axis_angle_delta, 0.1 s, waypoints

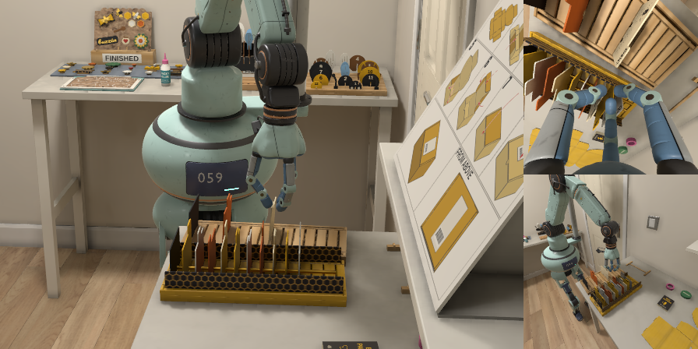R 505 63 131, 2 -3 -100, 23 97 -2, 13, tips 0 -15 146, 12 7 146, -13 8 146. Base. Camera 1928 -191 689, -93 15 -33, 15 99 1

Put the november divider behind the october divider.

position: -6.1 -4.6 -0.1; rotation: 0.81 -0.39 0.44 1.4; gripper: 1.4; thumb: 0.0 0.1 0.0; index: -0.1 0.0 0.0; middle: 0.0 0.0 0.0
base: 0.0 0.0 0.0
